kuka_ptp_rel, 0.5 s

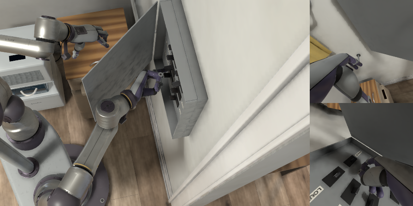R joints -33 10 110 -113 26 11, 570 -73 1270, 90 -39 -17, 37 92 -17, 0, tips 36 86 103, 29 124 132, 6 27 83, -11 25 77. L joints -36 -7 106 -40 64 42, 394 212 1186, 0 0 -100, -100 0 0, 106, tips 17 12 136, 28 -115 137, 5 -116 138, -18 -116 134. Camera 237 -472 2552, 19 27 -94, 89 -46 5

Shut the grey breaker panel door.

R: PTP_REL {A1 -1.13, A2 0.00, A3 -1.47, A4 4.05, A5 0.41, A6 -3.90}
